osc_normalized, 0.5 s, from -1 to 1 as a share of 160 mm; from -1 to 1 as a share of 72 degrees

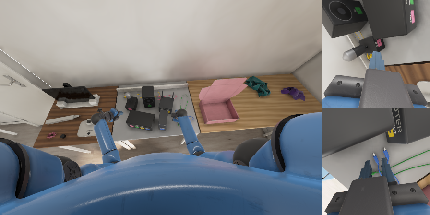R 484 -156 79, 30 9 -95, 90 -36 25, 27. L 509 285 199, 55 -32 -77, -50 62 -61, 0. Base. Camera 96 -5 973, 49 -4 -87, -8 -100 0

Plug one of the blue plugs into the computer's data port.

[-0.026, 0.056, -0.079, -0.045, -0.020, 0.167, 0.43, 0.011, -0.046, 0.055, 0.073, 0.005, -0.073, 0.99, 0.000, 0.000, 0.000]
